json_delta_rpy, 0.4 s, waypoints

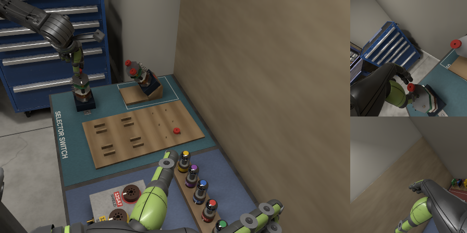R 448 -292 437, 82 55 -14, 56 -82 6, 96, tips 15 -12 123, 21 106 124, 4 106 125, -13 107 122, -28 104 102. L 363 411 128, 0 1 -100, -21 -98 -1, 28, tips 14 -25 124, 24 -68 125, 7 -69 126, -10 -40 66, -21 -39 59. Base. Camera 328 -418 684, 32 65 -69, 92 -37 9

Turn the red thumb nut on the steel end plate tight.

{"right": {"position": {"x": 0.0, "y": 0.2, "z": -0.2}}, "left": {"position": {"x": 0.1, "y": 0.0, "z": -0.2}, "rotation": {"roll": 0.0, "pitch": 0.1, "yaw": -0.2}, "grip": 0.19, "thumb": {"thumb_x": 1.0, "thumb_y": -5.0, "thumb_z": 0.0}, "index": {"index_x": 0.0, "index_y": 4.0, "index_z": 0.0}, "middle": {"middle_x": -1.0, "middle_y": 6.0, "middle_z": 0.0}, "ring": {"ring_x": -0.1, "ring_y": 0.0, "ring_z": -0.3}, "little": {"little_x": -0.2, "little_y": -0.8, "little_z": -0.7}}, "base": {"forward": 0.0, "left": 0.1, "turn_left": 0.0}}
